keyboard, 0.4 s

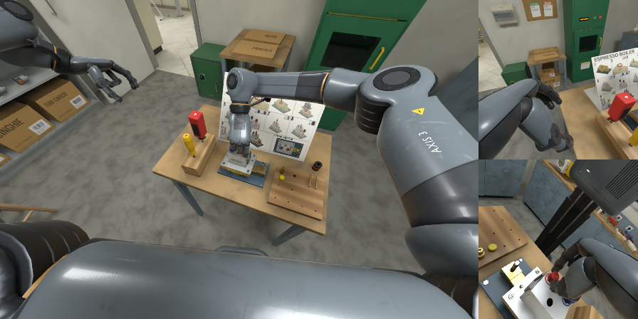R 14 457 346, 0 100 0, -7 0 -100, 3, tips 16 33 123, 25 60 125, 6 45 64, -14 43 56. L -383 317 493, 48 87 -15, -30 0 -96, 61, tips 17 -8 124, 27 -85 125, 6 -86 124, -13 -40 67. Base. Head 5 56. Camera 1431, 0 83 56, 100 0 0

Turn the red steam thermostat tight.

R> q1 thumb -3 -13 4 index 1 13 5
